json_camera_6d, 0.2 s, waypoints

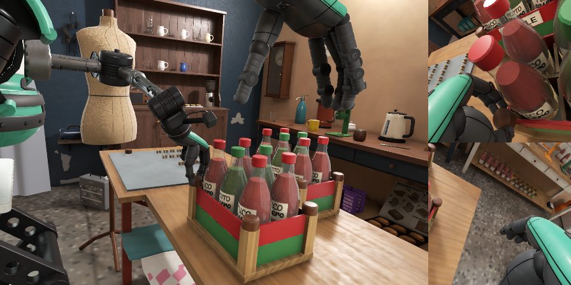R 89 -54 328, -7 98 21, 97 1 25, 96, tips 15 -12 123, 21 106 124, 4 106 125, -13 107 122, -28 104 102. L -48 92 716, -5 98 21, -51 15 -85, 26, tips 17 -28 124, 24 -69 125, 6 -69 125, -11 -43 56, -22 -42 51. Base. Camera 368, 6 -98 -21
{"right": {"position": [0.089, -0.054, 0.328], "rotation": [-0.240, -0.221, 0.945, 0.968, 0.015, 0.250], "gripper": 0.096, "thumb": [0.015, -0.012, 0.123], "index": [0.021, 0.106, 0.124], "middle": [0.004, 0.106, 0.125], "ring": [-0.013, 0.107, 0.122], "little": [-0.028, 0.104, 0.102]}, "left": {"position": [-0.048, 0.092, 0.716], "rotation": [0.859, 0.151, -0.490, -0.509, 0.150, -0.847], "gripper": 0.026, "thumb": [0.017, -0.028, 0.124], "index": [0.024, -0.069, 0.125], "middle": [0.006, -0.069, 0.125], "ring": [-0.011, -0.043, 0.056], "little": [-0.022, -0.042, 0.051]}, "base": [0.000, 0.000, 0.000]}

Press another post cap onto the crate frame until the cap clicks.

{"right": {"position": [0.088, -0.055, 0.328], "rotation": [-0.240, -0.221, 0.945, 0.968, 0.014, 0.249], "gripper": 0.096, "thumb": [0.015, -0.012, 0.123], "index": [0.021, 0.106, 0.124], "middle": [0.004, 0.106, 0.125], "ring": [-0.013, 0.107, 0.122], "little": [-0.028, 0.104, 0.102]}, "left": {"position": [-0.048, 0.087, 0.715], "rotation": [0.859, 0.151, -0.490, -0.509, 0.150, -0.847], "gripper": 0.026, "thumb": [0.017, -0.028, 0.124], "index": [0.024, -0.069, 0.125], "middle": [0.006, -0.069, 0.124], "ring": [-0.011, -0.043, 0.056], "little": [-0.021, -0.041, 0.051]}, "base": [0.000, 0.000, 0.000]}
